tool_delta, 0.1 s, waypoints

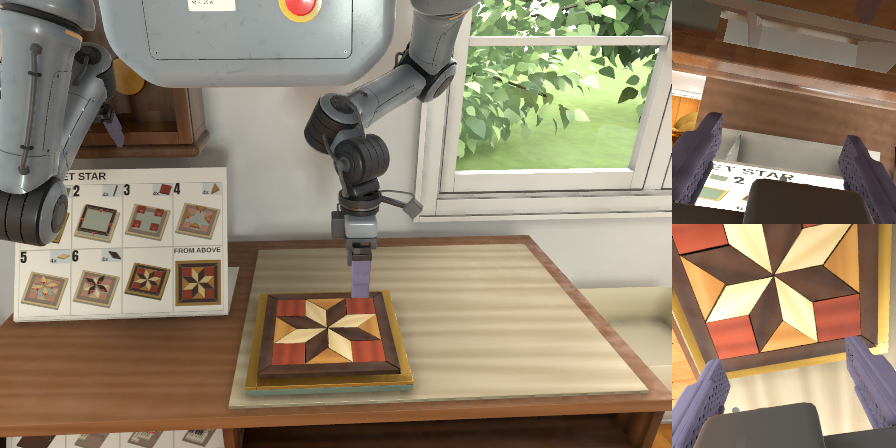R 38 445 745, -1 100 0, -4 0 100, 94. L -495 272 990, -2 83 56, 100 0 5, 94. Base. Camera 595, 0 42 91, 100 0 0

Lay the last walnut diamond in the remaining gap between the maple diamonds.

R489498491501499500500 L500500500501499500500 B499500500
